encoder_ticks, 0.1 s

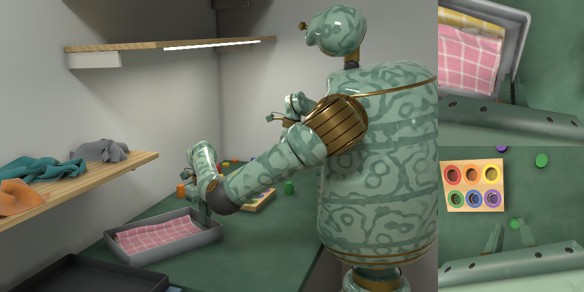R joints 7 60 5 135 108 -125 71, 373 -355 139, 24 5 -97, 18 -98 -1, 30. L joints 61 5 -61 74 89 -123 67, 508 17 30, 0 0 -100, -52 -86 0, 5. Torso joints 311. Base. Camera -109 1133 579, 43 -87 -24, -90 -43 -5
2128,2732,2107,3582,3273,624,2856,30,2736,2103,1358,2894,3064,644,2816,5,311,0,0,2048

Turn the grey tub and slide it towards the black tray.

2128,2732,2107,3583,3273,624,2856,30,2727,2132,1358,2934,3079,632,2768,0,311,0,0,2048
